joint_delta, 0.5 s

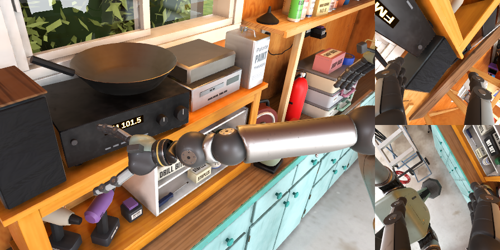R joints 162 10 -118 69 78 107 -21, 331 39 224, 9 26 -96, 89 -46 -4, 126, tips 0 -75 145, 23 74 147, 0 74 147, -23 74 147. L joints 155 7 132 82 20 2 135, 675 660 130, 81 48 -34, -58 59 -55, 126, tips 0 76 145, 23 -74 147, 0 -74 147, -23 -74 147. Torso joints 945. Camera 134 930 614, 58 -60 -55, -70 -71 3

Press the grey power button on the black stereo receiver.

R502502499503501499501500 L364679459358821246320500t500500500
